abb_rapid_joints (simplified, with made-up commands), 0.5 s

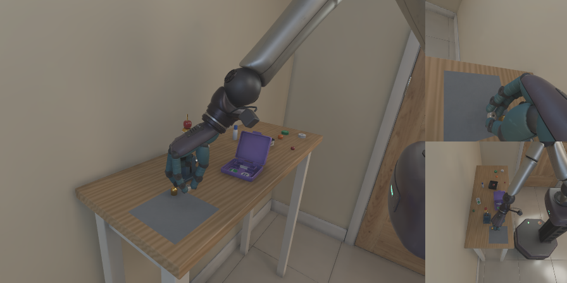R joints 21 46 38 113 34 6 -87, 495 164 50, 0 0 -100, 57 82 0, 6, tips 15 36 124, 24 56 126, 6 58 125, -10 40 63, -21 39 57. Torso joints 715. Base. Camera 189 494 322, 56 -75 -35, -79 -61 5
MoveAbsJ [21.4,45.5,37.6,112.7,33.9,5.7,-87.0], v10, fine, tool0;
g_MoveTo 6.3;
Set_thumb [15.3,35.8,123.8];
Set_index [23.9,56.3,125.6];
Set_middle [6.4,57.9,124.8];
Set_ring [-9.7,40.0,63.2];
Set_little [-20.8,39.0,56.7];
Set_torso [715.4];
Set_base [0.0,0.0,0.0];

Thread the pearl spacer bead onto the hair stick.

MoveAbsJ [19.2,31.0,27.1,103.0,32.2,29.6,-79.1], v300, fine, tool0;
g_MoveTo 0.0;
Set_thumb [16.3,45.7,121.0];
Set_index [22.8,49.9,123.6];
Set_middle [6.3,52.5,122.8];
Set_ring [-9.6,39.9,57.8];
Set_little [-20.6,39.6,52.7];
Set_base [0.1,0.0,0.0];
